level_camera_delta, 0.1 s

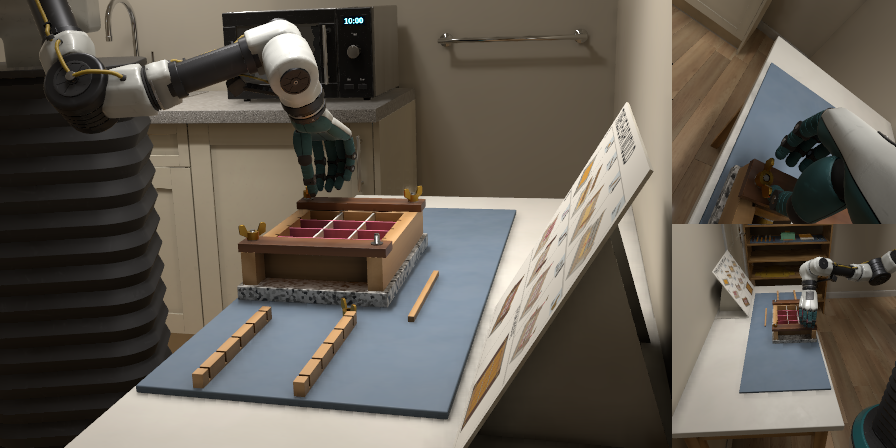R -43 278 1373, 0 100 0, 38 0 92, 28, tips 13 28 123, 21 71 126, 4 71 126, -12 71 122, -27 73 109. Base. Camera 387, -1 24 97, 100 4 0

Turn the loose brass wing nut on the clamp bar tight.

R478500508500503500506t499494501i500500500r500500500l500499501 B500500500
